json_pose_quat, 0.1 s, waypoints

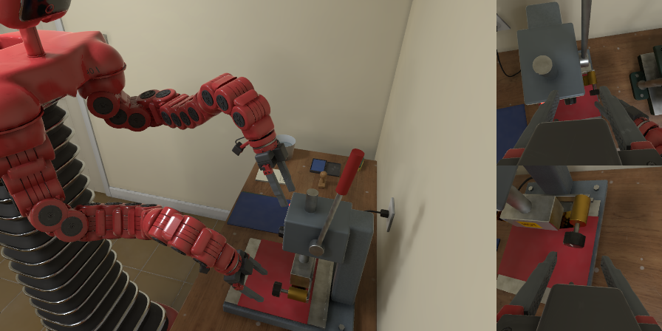R 702 -88 181, 50 31 -81, 11 -95 -29, 65. L 740 11 438, 44 -9 -89, -8 -99 6, 60. Camera 850 -688 1008, -24 79 -57, 96 29 0
{"right": {"position": [0.702, -0.088, 0.181], "rotation": [0.157, -0.952, -0.015, -0.263], "gripper": 0.065}, "left": {"position": [0.740, 0.011, 0.438], "rotation": [0.038, 0.972, -0.034, 0.230], "gripper": 0.060}}

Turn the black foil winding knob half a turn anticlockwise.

{"right": {"position": [0.700, -0.069, 0.168], "rotation": [0.031, -0.942, -0.060, -0.328]}, "left": {"position": [0.768, 0.002, 0.470], "rotation": [0.045, 0.956, -0.041, 0.288]}}
